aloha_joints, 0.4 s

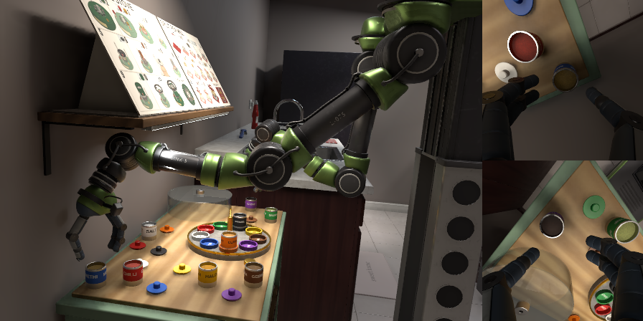R joints 10 -2 124 -19 -86 -154, 469 -327 121, 0 0 -100, -76 65 0, 64, tips 0 -41 145, 12 40 146, -12 40 147. L joints 4 41 56 -33 -74 -124, 739 329 101, 0 0 -100, 53 85 0, 64, tips 0 41 145, 12 -40 147, -12 -40 147. Torso joints 651. Base. Camera 294 1088 477, 15 -97 -18, -99 -16 5
[0.077, 0.723, 0.985, -0.570, -1.293, -2.162, 0.51, 0.000, 0.041, 0.145, 0.012, -0.040, 0.147, -0.012, -0.040, 0.147, 0.180, -0.029, 2.157, -0.331, -1.502, -2.693, 0.51, 0.000, -0.041, 0.145, 0.012, 0.040, 0.146, -0.012, 0.040, 0.147, 0.651, 0.000, 0.000, 0.000]

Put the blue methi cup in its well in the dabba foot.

[0.081, 0.728, 0.952, -0.572, -1.266, -2.151, 0.44, 0.000, 0.036, 0.145, 0.012, -0.035, 0.147, -0.012, -0.035, 0.147, 0.180, -0.029, 2.156, -0.331, -1.502, -2.692, 0.51, 0.000, -0.041, 0.145, 0.012, 0.040, 0.146, -0.012, 0.041, 0.147, 0.651, 0.000, 0.000, 0.000]
